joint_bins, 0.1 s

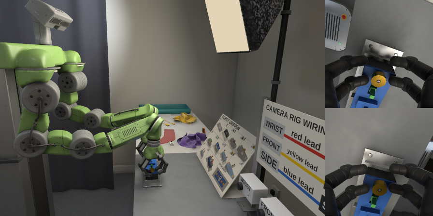R joints -16 -16 80 43 51 -136 -131, 488 -85 54, 0 0 -100, -96 -29 1, 32, tips 18 -24 131, 18 24 131, -18 23 131, -18 -24 130. L joints -14 -20 83 43 50 -135 -98, 481 96 54, 0 0 -100, 96 29 0, 33, tips 18 24 131, 18 -24 131, -18 -24 130, -18 24 130. Torso joints 692. Base. Camera 406 -982 604, 13 96 -25, 99 -13 2

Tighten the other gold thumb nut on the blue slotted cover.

128 128 128 129 128 128 124 32 128 132 128 128 125 128 128 125 128 128 131 128 128 127 128 128 128 128 131 32 128 124 128 128 132 128 128 132 128 128 124 128 128 128 128 128
